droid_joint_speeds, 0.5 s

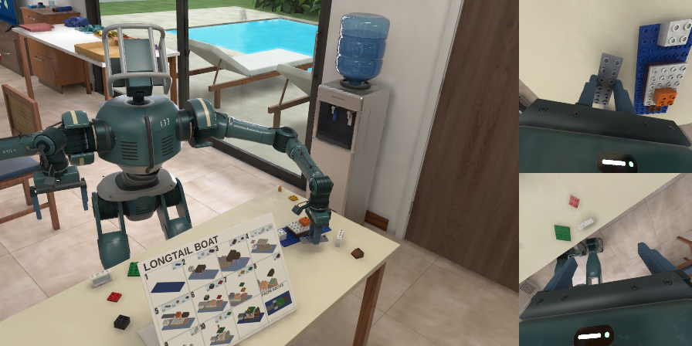R joints 106 74 -82 126 107 -106 54, 332 -300 268, 0 1 -100, 0 -100 -1, 110. L joints 67 65 -74 76 81 -83 -94, 484 473 61, 1 1 -100, -97 24 0, 31. Torso joints 324. Base. Camera 1513 -333 967, -78 43 -46, 46 89 6

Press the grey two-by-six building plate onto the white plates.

[0.00, 0.00, 0.00, 0.00, 0.00, 0.00, 0.00, 0.00, -0.13, 0.57, 0.02, 0.96, 0.07, 0.07, 1.00, 0.89, 0.001, 0.000, 0.000, 0.000]
